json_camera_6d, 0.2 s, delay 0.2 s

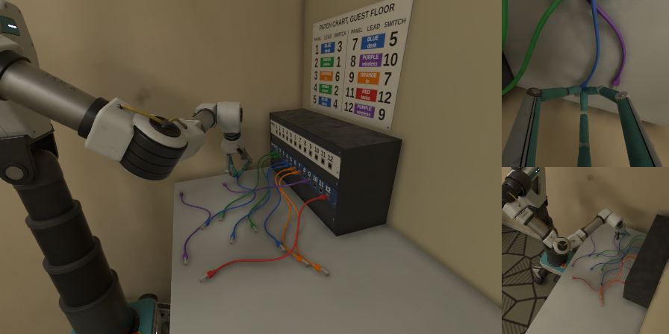R -64 27 978, 1 67 74, -100 2 -1, 3, tips 0 -16 197, 5 1 201, -2 -2 200. Base. Camera 1262, -6 -92 -40
{"arm": {"position": [-0.064, 0.027, 0.978], "rotation": [0.021, 0.741, -0.671, -1.000, 0.019, -0.010], "gripper": 0.003, "thumb": [0.000, -0.016, 0.197], "index": [0.005, 0.001, 0.201], "middle": [-0.002, -0.002, 0.200]}, "base": [0.000, 0.000, 0.000]}

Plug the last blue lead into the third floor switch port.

{"arm": {"position": [-0.066, 0.040, 0.985], "rotation": [0.045, 0.737, -0.674, -0.999, 0.025, -0.039], "gripper": 0.014, "thumb": [0.000, -0.010, 0.196], "index": [-0.013, -0.008, 0.193], "middle": [0.013, -0.007, 0.193]}, "base": [0.000, 0.000, 0.000]}
